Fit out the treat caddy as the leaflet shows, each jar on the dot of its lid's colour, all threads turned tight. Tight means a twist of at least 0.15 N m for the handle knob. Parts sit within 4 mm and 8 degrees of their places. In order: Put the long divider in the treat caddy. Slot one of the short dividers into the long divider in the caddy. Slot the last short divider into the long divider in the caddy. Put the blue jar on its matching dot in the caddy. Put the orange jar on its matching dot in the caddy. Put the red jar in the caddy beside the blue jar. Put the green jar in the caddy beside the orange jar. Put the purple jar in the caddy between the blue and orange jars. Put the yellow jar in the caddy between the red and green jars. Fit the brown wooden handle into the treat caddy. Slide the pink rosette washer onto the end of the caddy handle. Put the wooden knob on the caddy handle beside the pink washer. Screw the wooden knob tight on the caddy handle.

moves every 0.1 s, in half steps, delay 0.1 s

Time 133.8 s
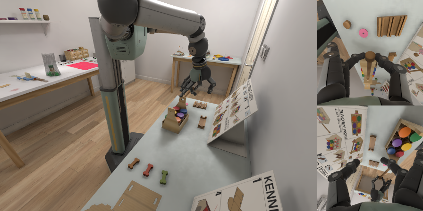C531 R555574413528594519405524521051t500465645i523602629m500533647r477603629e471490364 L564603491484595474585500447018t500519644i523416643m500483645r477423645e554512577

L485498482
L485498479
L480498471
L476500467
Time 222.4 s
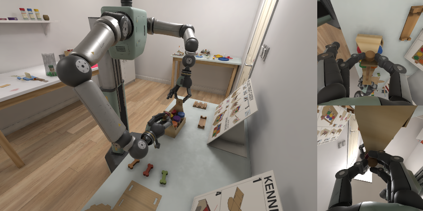C531 R510606399549499587413512549019t500487642i523504641m500523647r477504641e430535365 L535602444486597478586500449018t500519644i523422645m500483645r477423645e550514532

R495502504554500592500t500521490i500499500m500472490r500498500
R498500503554500592500t500519491r500500501
R498498503555500594500t500518492i500501501m500472490
R495498504555500594500t500515493m500477492r500502501
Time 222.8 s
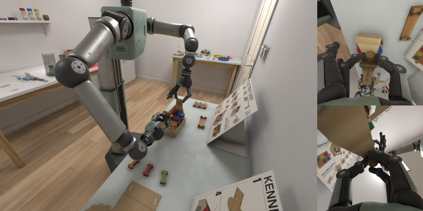C531 R509606399550498587433435537019t500488642i523502641m500524648r477502641e427536366 L535602444486597478586500449018t500519644i523422645m500483645r477423645e550514532

R495498504556500593500t500514494i500502502m500478493r500502501
R497498505555502590500t500512495i500503501r500503501
R497496505552500591500t500510496i500503502m500477493
R498496503554500592500t500509496i500503501m500479493r500503501
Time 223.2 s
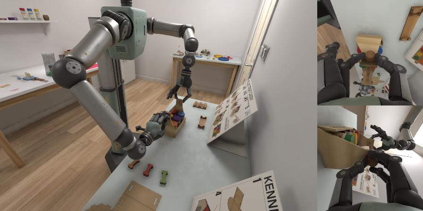C531 R509607399552497585486401504019t500487643i523504642m500524648r477504642e424538367 L535602444486597478586500449018t500518644i523422645m500483645r477423645e550514532

R498496503554500592500t500509496m500477492r500503501
R497496505556500593500t500509497i500502501m500478493e493502503
R498496503554500592500t500508497r500502501
R498496503555500594500t500509497
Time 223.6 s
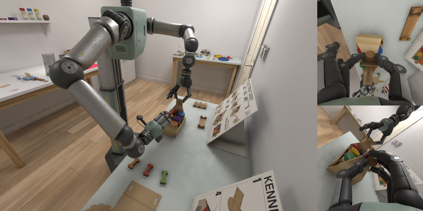C531 R508606400554498584559429461020t500486644i523507644m500524648r477507643e421538369 L535602444487597478586500449018t500518644i523422645m500483645r477423645e550514532

R498496503556500593500
R499498502556500593500m500479493
R501498503554500592500
R501500503556500593500t500508497i500501500m500480493
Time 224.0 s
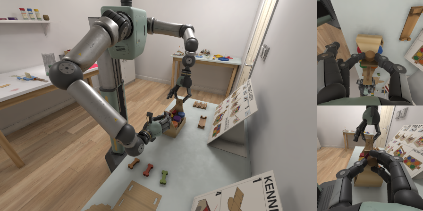C531 R508605399554500584584493446020t500486644i523508644m500523648r477508644e421540370 L535602444487597478586500449018t500518644i523422645m500483645r477423645e550514532

R499502502555498594500m500482494r500501500
R501502503555498594500t500508497i500502500m500481493
R501502503555500594500i500501500
R498502503552500591500t500510496
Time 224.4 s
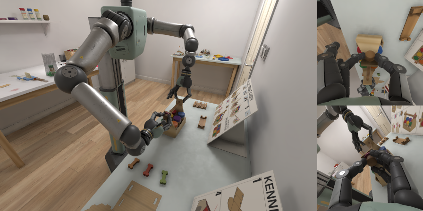C531 R509604399552502585561568461020t500484645i523508644m500521647r477508644e423545371 L535602444487597478586500449018t500518644i523422645m500483645r477423645e550514532

R500502504545500577500t500513495i500499500r500499500
R500502504535500561500t500515494i500498499m500482493
R497502505519500535500
R497502505
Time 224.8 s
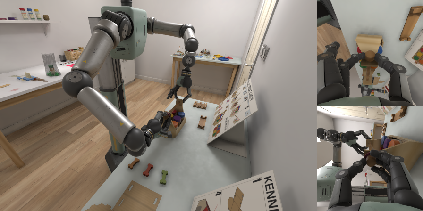C531 R509604399551502586508599493020t500483645i523508644m500521647r477508644e426550373 L535602444487597478586500449018t500518644i523422645m500483645r477423645e550514532

hold
R497502505500498500500
hold
R498502503498500499500
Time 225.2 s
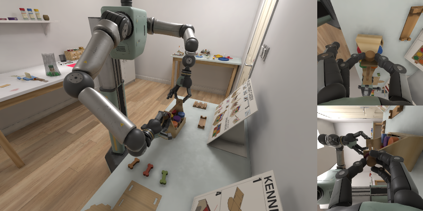C531 R509604399551502586506600494020t500483645i523507643m500521647r477508644e427550373 L535602444487597478586500449018t500518644i523422645m500483645r477423645e550514532

R498498503500500500500
hold
Rt500513495m500481493
hold
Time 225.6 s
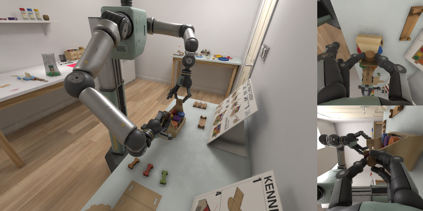C531 R509604399551501586505600495020t500484644i523507643m500521647r477508644e428549373 L535602444487597478586500449018t500518644i523422645m500483645r477423645e550514532

R498498503500500500500
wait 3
R499498502498500499500t500512495
R500500504497500498500t500506498m500491497
R500502504494500494500t500499500m500500501
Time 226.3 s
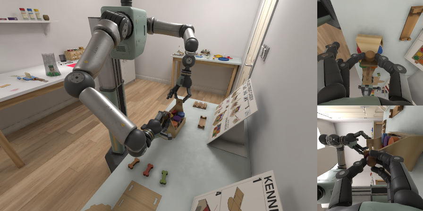C531 R509604399551502586506600495020t500484645i523507643m500521647r477508644e428549372 L535602444487597478586500449018t500518644i523422645m500483645r477423645e550514532

R497502505494500494500i500501500m500501500r500501500
R497500505494500494500m500501500
R499500506491500485500t500500499i500502500m500501499r500502500
R497500505483500471500i500503500m500502499r500503500
